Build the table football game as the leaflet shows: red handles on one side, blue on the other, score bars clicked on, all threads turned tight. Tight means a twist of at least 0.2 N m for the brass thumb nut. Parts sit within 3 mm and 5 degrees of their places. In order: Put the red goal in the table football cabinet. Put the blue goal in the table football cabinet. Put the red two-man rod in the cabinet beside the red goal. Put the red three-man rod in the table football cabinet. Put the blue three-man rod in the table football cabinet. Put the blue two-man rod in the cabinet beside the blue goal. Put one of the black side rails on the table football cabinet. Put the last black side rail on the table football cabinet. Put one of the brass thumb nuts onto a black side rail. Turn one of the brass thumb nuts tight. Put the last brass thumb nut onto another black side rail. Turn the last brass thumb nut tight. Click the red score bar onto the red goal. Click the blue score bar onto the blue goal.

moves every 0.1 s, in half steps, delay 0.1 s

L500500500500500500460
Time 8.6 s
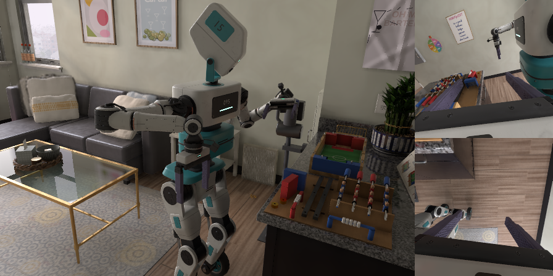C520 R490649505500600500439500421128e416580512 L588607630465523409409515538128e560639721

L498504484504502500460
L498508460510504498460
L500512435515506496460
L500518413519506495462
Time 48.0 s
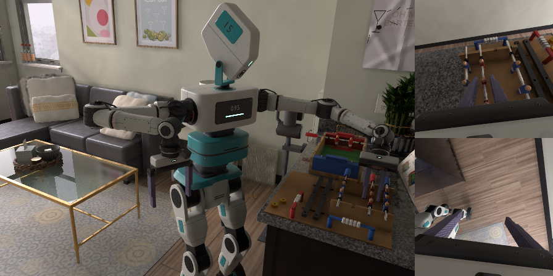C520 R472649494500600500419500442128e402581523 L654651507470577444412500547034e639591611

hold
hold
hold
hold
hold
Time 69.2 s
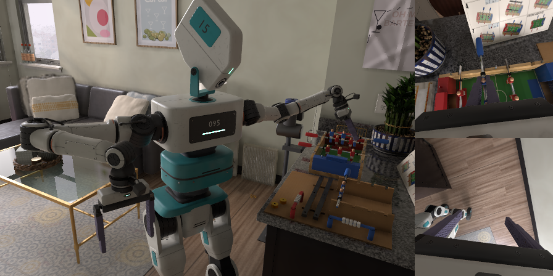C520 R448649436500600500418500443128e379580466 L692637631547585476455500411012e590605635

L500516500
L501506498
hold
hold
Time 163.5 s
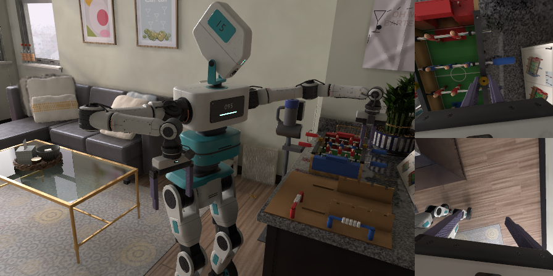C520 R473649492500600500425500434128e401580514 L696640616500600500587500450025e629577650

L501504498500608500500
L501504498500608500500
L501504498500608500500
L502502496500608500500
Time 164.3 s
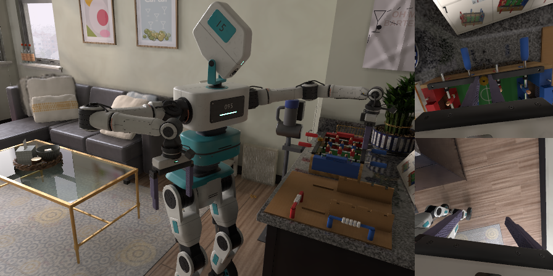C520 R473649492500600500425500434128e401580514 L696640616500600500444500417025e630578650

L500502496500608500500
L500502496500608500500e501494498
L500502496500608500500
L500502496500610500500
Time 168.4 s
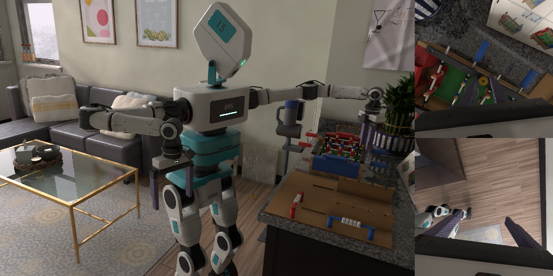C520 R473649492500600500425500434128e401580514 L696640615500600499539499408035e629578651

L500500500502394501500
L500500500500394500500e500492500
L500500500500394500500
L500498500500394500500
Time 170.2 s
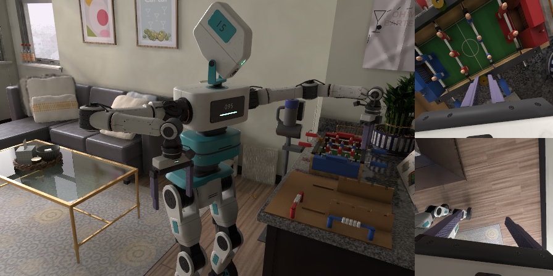C520 R473649492500600500425500434128e401580514 L696640616500600500573500568025e629577651

L498500499500546500500
L498500499500586500500
L498500499500604500500
L498500499500608500500
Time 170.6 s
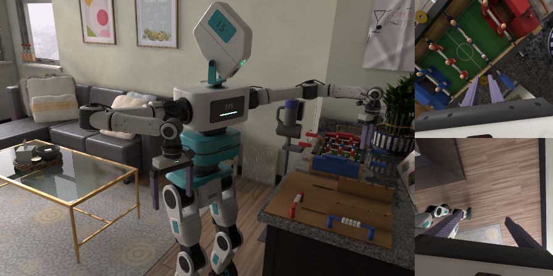C520 R473649492500600500425500434128e401580514 L696640616500600500592500539025e629577651

L498500499500608500500e501496498
L500500500500606500500
L500500500500606500500
L500500500500606500500
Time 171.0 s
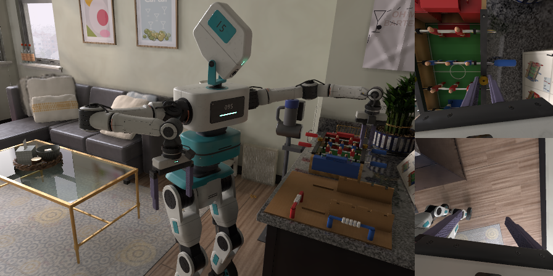C520 R473649492500600500425500434128e401581514 L696640616500600500587500450025e629577651

L501500498500606500500
L501500498500606500500
L501500498500608500500
L501500498500608500500
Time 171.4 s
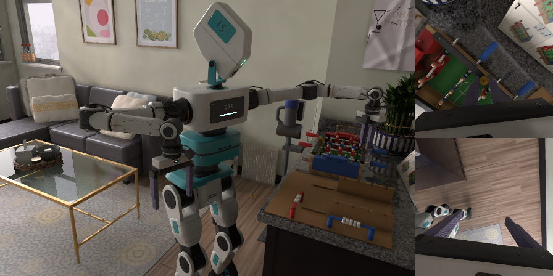C520 R473649492500600500425500434128e401580514 L696640616500600500522500403025e629578651

L501500498500606500500
L502500496500606500500
L502500496500606500500e500494496
L502500496500608500500
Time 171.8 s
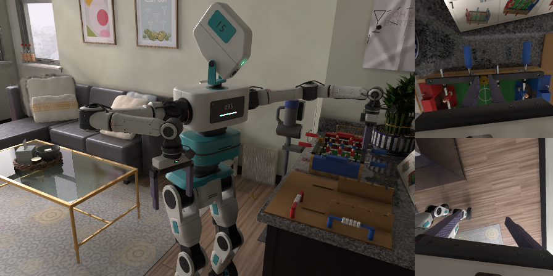C520 R473649492500600500425500434128e401580514 L696640616500600500453500412025e629578651

L502500496500608500500
L502500496500606500500
L500500496500606500500
L500500496500608500500
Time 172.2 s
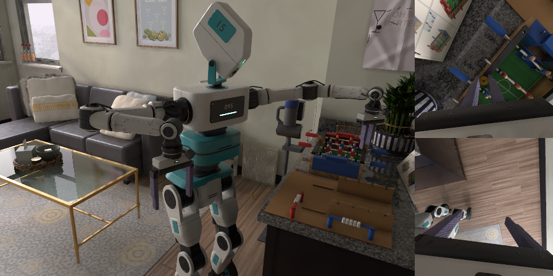C520 R473649492500600500425500434128e401580514 L696640616500600500401500485025e630578650

L500500496500608500500
L500500496500606500500
L500500496500606500500
L498500495500608500500
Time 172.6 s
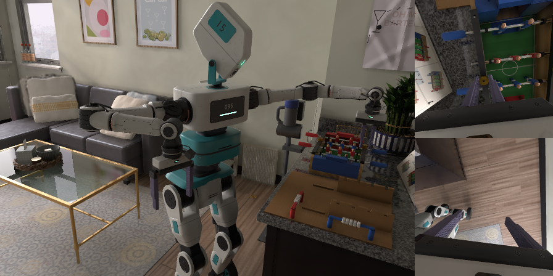C520 R473649492500600500425500434128e401580514 L696640616500600500422500562025e630579651

L498500495500608500500
L498500495499608502500
L497500497499606502500e499494497
L497500497500598500500
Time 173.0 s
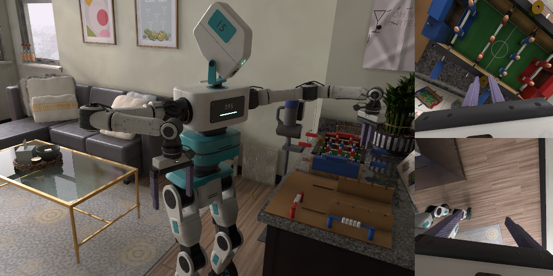C520 R473649492500600500425500434128e401580514 L696640616500600500483500598025e630579651

L497500497500562500500
hold
hold
hold
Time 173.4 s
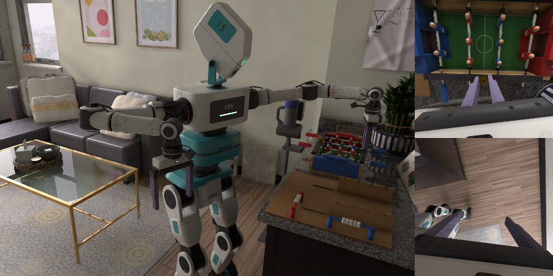C520 R473649492500600500425500434128e401580514 L696640616501600500530500595025e629578651

L497500497500500500510
hold
hold
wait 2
L501500503
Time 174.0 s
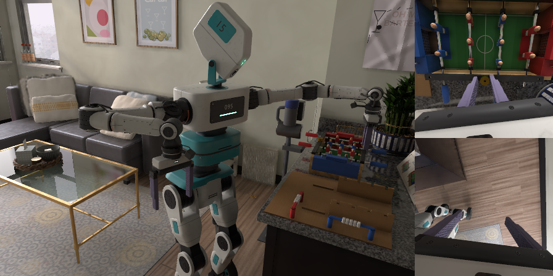C520 R473649492500600500425500434128e401580514 L696640615501600500530500595035e629578651

L501500503500476500500
L500500500500432500500
L500500500500402500500
L500500500500394500500
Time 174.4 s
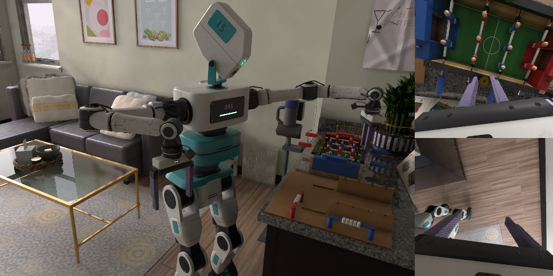C520 R473649492500600500425500434128e401580514 L696640615501600500485500599035e629578651

L500500500500394500500
L500500500500394500500
L500500500498394499500
L500500500498394499500
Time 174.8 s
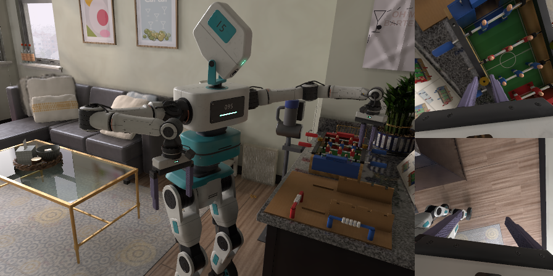C520 R473649492500600500425500434128e401580514 L696640615500600501424500565035e630578650

L500500500500392500500
L501500498500392500500e500492496
L500500500500394500500
L499500502500394500500
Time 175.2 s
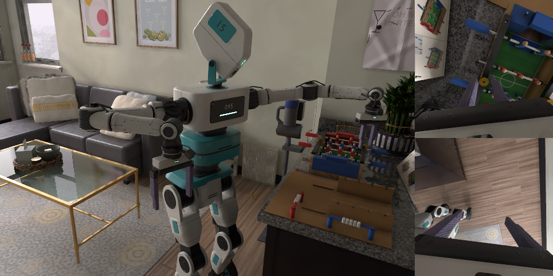C520 R473649492500600500425500434128e401580514 L696640615500600500401500488035e630578650

L500502500500394500500
L500500500500394500500
L500500500500394500500
L500500500501394498500
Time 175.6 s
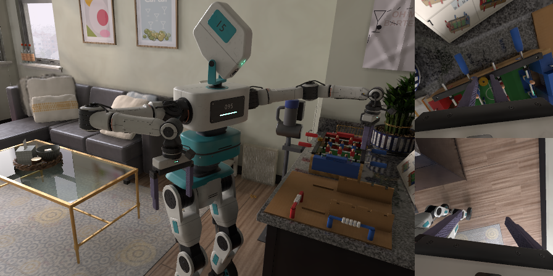C520 R473649492500600500425500434128e401580514 L696640615499600500450500414035e630578650

L500500500501394498500
L500500500500394500500
L500500500500394500500
L500500500500394500500e497492501
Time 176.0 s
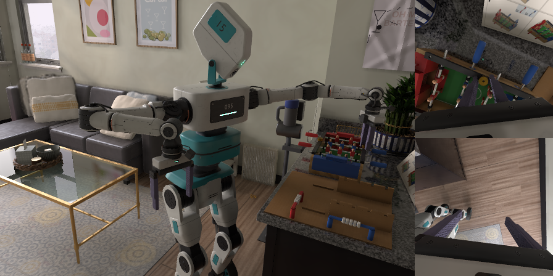C520 R473649492500600500425500434128e401580514 L696640615500600500529500404035e630578650

L500500500500392500500
L500498500500392500500
L500500500500394500500
L500500500500394500500
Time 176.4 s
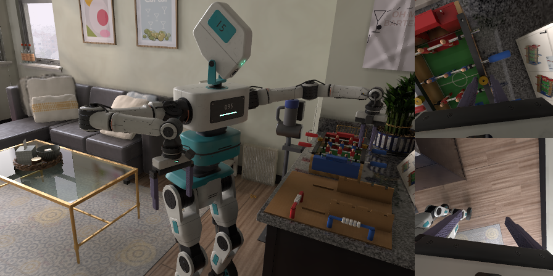C520 R473649492500600500425500434128e401580514 L696640615500600500590500456035e629577650

L500500500500394500500
L500500500500394500500
L500500500500394500500
L500500500500394500500
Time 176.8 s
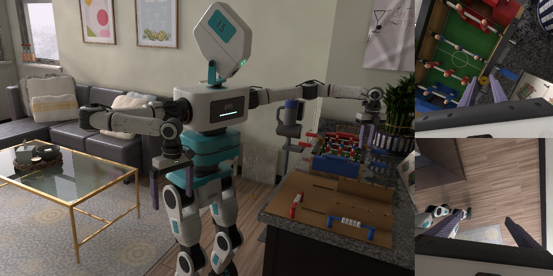C520 R473649492500600500425500434128e401580514 L696640615500600500593500536035e629577651

L500500500500418500500
L500500500500462500500
hold
hold
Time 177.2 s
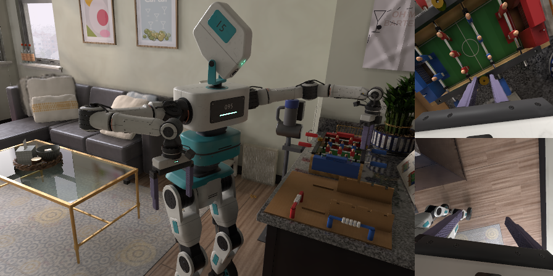C520 R473649492500600500425500434128e401580514 L696640615500600500574500568035e629577651

L500500500500500500465
hold
hold
hold
hold
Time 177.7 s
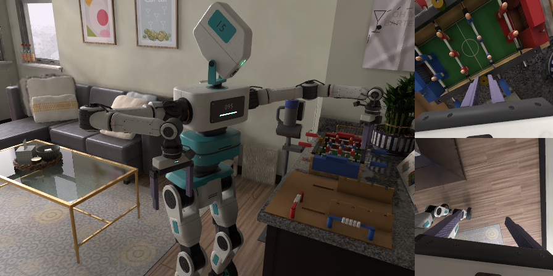C520 R473649492500600500425500434128e401580514 L696640616500600500573500568025e629577651

hold
L498500499500526500500
L498500499500568500500
L498500499500596500500e501494498
L498500499500606500500
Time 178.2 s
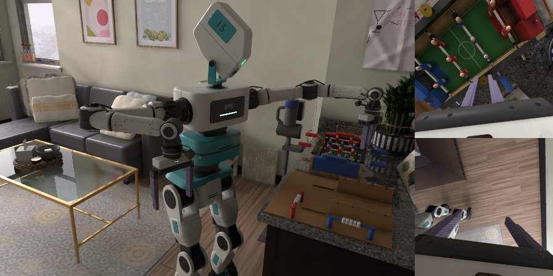C520 R473649492500600500425500434128e401580514 L696640616500600500592500540025e629577651

L498500499500608500500
L500500500502608501500
L500500500502606501500
L500500500500606500500
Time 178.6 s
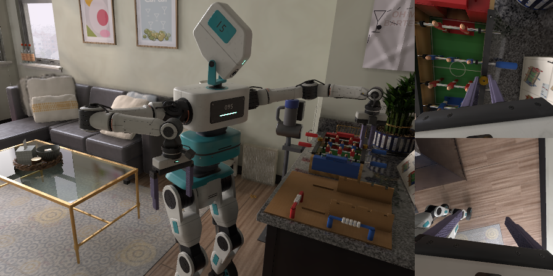C520 R473649492500600500425500434128e401581514 L696640616500600500595500468025e629577651

L501500498500606500500
L501500498500606500500
L501500498500608500500
L501500498500608500500
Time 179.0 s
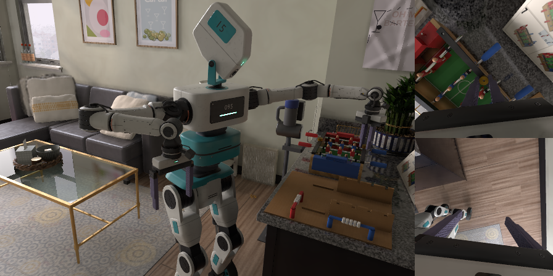C520 R473649492500600500425500434128e401581514 L696640616500600500532500405025e629578651

L501500498500606500500
L502500496500606500500
L502500496500608500500e503494493
L502500496500608500500
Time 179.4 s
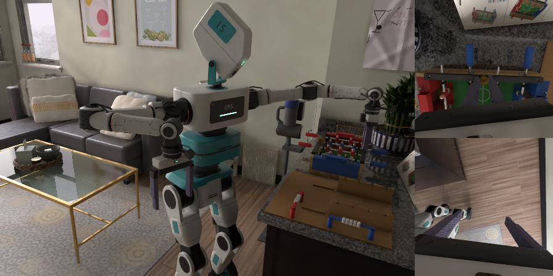C520 R473649492500600500425500434128e401581514 L696640616500600500462500408025e629578651

L502500496500606500500
L502500496500606500500
L500500496500606500500
L500500496500608500500
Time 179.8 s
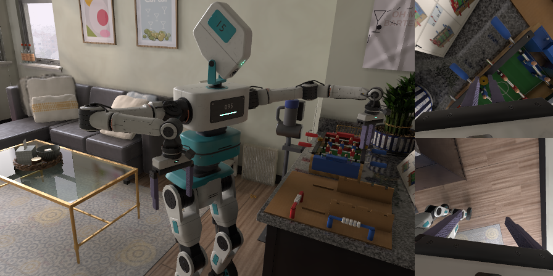C520 R473649492500600500425500434128e401580514 L696640616500600500406500465025e629578651

L500500496500608500500
L500500496500606500500
L500500496500606500500
L500500496500608500500
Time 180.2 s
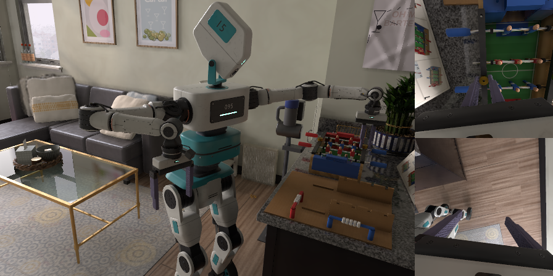C520 R473649492500600500425500434128e401580514 L696640616500600500411500545025e630579651

L498500495500608500500
L498500495500606500500e501494498
L497500497500606500500
L497500497500608500500
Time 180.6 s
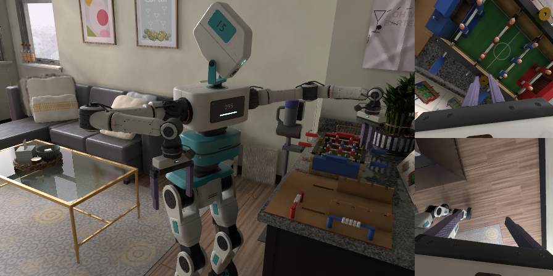C520 R473649492500600500425500434128e401580514 L696640616500600500482500598025e629578651

L497500497500584500500
L497500497500538500500
hold
hold
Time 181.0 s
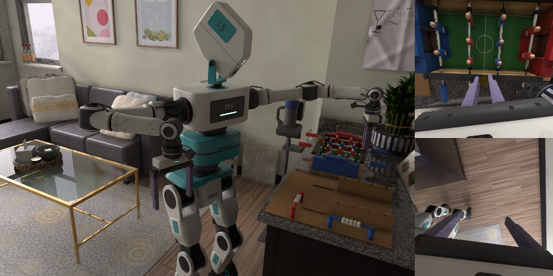C520 R473649492500600500425500434128e401580514 L696640616500600500530500596025e630578651

L497500497500500500510
hold
hold
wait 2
L500500500
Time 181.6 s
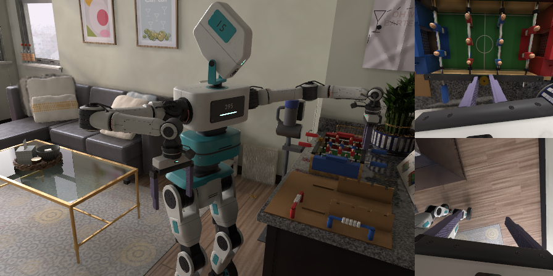C520 R473649492500600500425500434128e401580514 L696640615500600500530500595035e630579651

L501500503500492500500
L501500503500454500500
L500500500500414500500
L500500500500396500500
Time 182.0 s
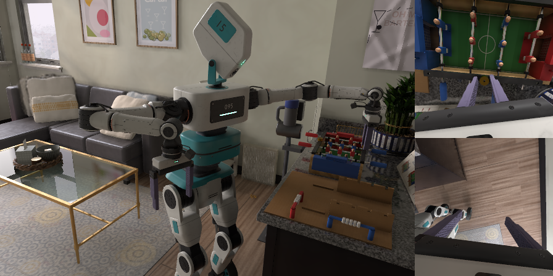C520 R473649492500600500425500434128e401580514 L696640616500600500506500600035e630579651

L500500500500394500500
L500500500500394500500
L500500500500394500500
L500500500500394500500e499492497
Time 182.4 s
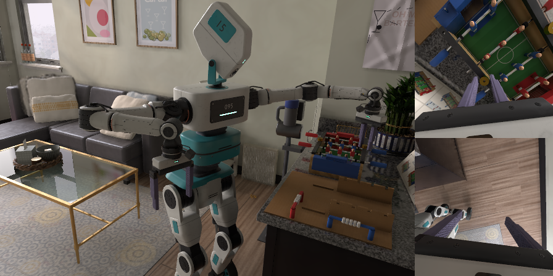C520 R473649492500600500425500434128e401580514 L696640615500600500431500572035e630579651

L500500500500394500500
L500500500500392500500
L500502500500392500500
L500500500500394500500
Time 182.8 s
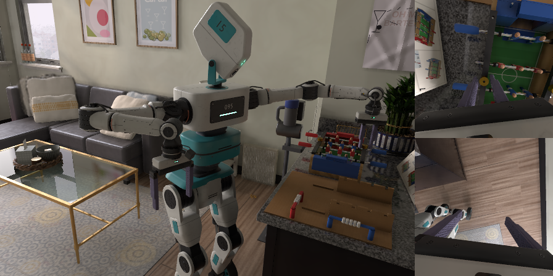C520 R473649492500600500425500434128e401580514 L696640615500600501400500498035e630578650

L500500500498394499500
L500500500499394497500
L500500500500394500500
L500500500500394500500
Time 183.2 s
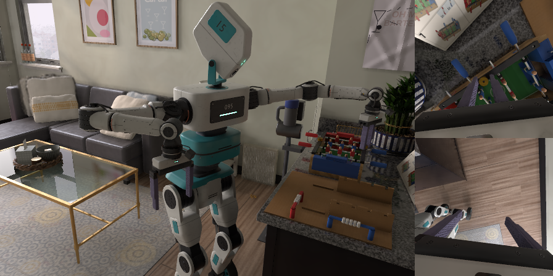C520 R473649492500600500425500434128e401580514 L696640615500600500426500433035e629578651

L500500500500394500500
L500500500500394500500
L500500500500394500500e497492501
L500500500500394500500
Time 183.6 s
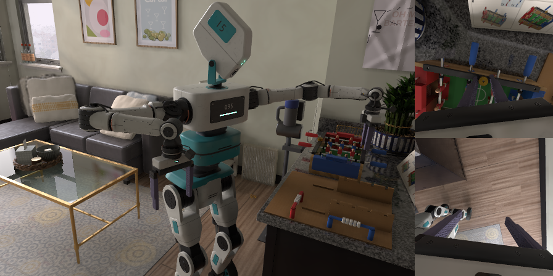C520 R473649492500600500425500434128e401580514 L696640615500600500498500400035e630578650

L500498500500392500500
L500500500500392500500
L500500500500394500500
L500500500500394500500
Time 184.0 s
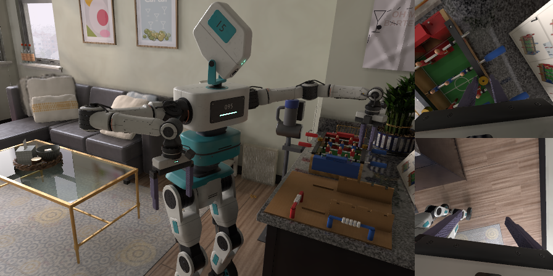C520 R473649492500600500425500434128e401580514 L696640615500600500573500431035e629577650

L500500500500394500500
L500500500500394500500
L500500500500394500500
L500500500500394500500
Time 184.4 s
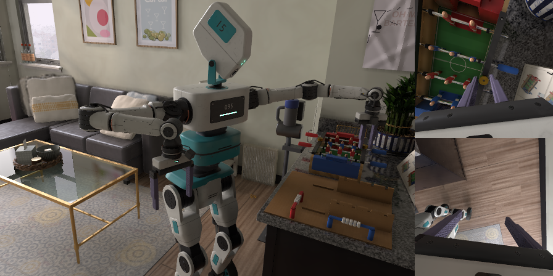C520 R473649492500600500425500434128e401580514 L696640615500600500599500516035e629577651

L500500500500400500500e502492496
L500500500500438500500
hold
hold
